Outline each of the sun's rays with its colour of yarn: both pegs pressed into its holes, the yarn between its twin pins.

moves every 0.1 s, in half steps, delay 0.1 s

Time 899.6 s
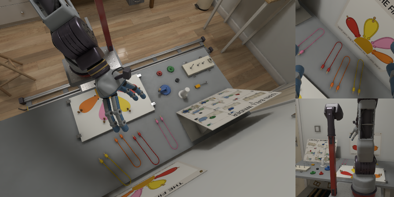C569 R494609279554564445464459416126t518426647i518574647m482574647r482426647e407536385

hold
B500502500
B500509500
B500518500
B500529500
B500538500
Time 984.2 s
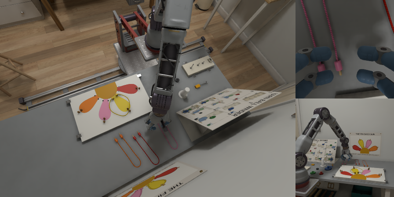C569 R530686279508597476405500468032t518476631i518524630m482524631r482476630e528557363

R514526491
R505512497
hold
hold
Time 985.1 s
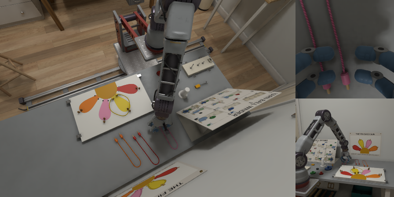C569 R533692278508597476405501469024t518480631i518520630m482520631r482480630e529562358

R501510502t500499500i500500501m500499500r500501500
R500512500t500500499i500497499m500496499r500503499
R500512500t500499500i500499500m500499500r500501500
R500512500
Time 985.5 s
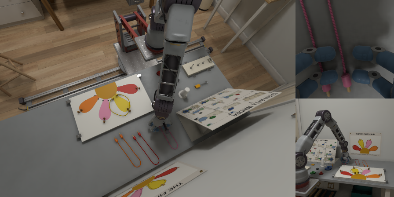C569 R533694278508596475405500468021t518481630i518518631m482517631r482482630e529563357

R500510500t500503500i500496499m500497499r500503499
R500510500t500502500i500501500m500501500r500500501
R500508500i500501500
R500508500
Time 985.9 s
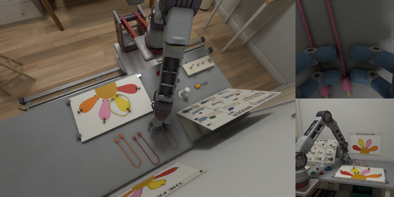C569 R533696278508596475405500468016t518483630i518515630m482515630r482485630e529564356

R500506500r500499500
R500500500
Rm500501501r500498501
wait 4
Rt500504500i500497500m500497500r500503500
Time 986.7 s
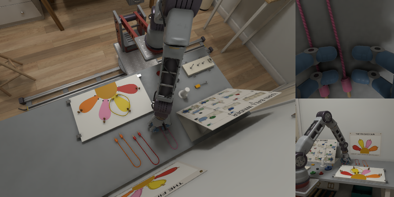C569 R533697278508596475405500468018t518483630i518517630m482517630r482483630e529564356

Rt500505500i500495500m500495500r500505500
hold
Rt500504500i500495500m500495500r500505500
Ri500495500m500495500r500505500
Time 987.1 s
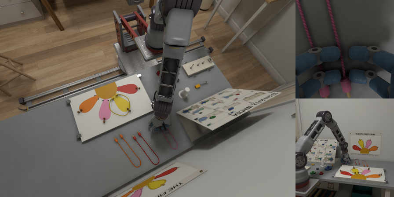C569 R533697278508596475405500468009t518488630i518513630m482513630r482487630e529564356

Rt500503500i500495500m500495500
Rt500503500i500495500m500495500r500505500
Rt500504500i500495500m500495500r500505500
Rt500504500i500495500m500495500r500505500
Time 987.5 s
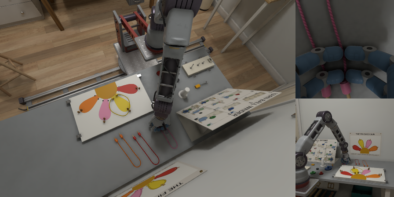C569 R533697278508596475405500468000t518491630i518507630m482508631r482491631e529564356

Rt500504500i500495500m500495500r500505500
Rt500505500i500494500m500499500r500503500
Rt500505499i500494499m500500499r500501499
R500498500t500506499
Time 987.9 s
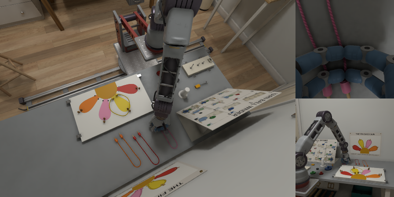C569 R533696278508597475405500468000t518494632i518506633m482507632r482492632e529564356

R500490500t500503498i500495497m500496498r500504498
R500476500497500499500t500505496i500492494m500492496r500508496
R500464500494500496500t500507494i500488492m500488494r500511494
R502442504489500494500i500488492
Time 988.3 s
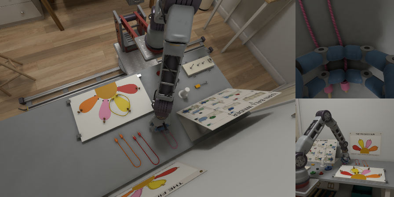C569 R533693278509596474405500468000t518494632i518505633m482507631r482493631e529563357

R503418505482500495500r500510494
R505400511480498494500
R505396515477498493500
R506396517478498490500
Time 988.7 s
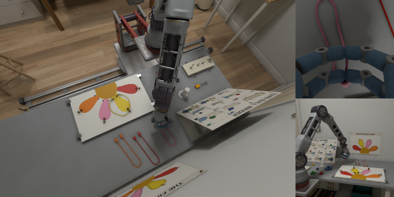C569 R534676280513592463405500468000t518495632i518505632m482506631r482493631e529554368

R505400515479498492500
R503416512481498493500
R504436509487500495500
R503464505492500497500
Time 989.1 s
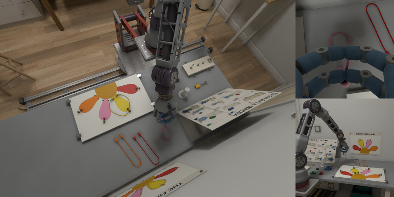C569 R535657282518585450406500467000t518495632i518505632m482506631r482493631e529544385

R501484502
R500496500
hold
hold
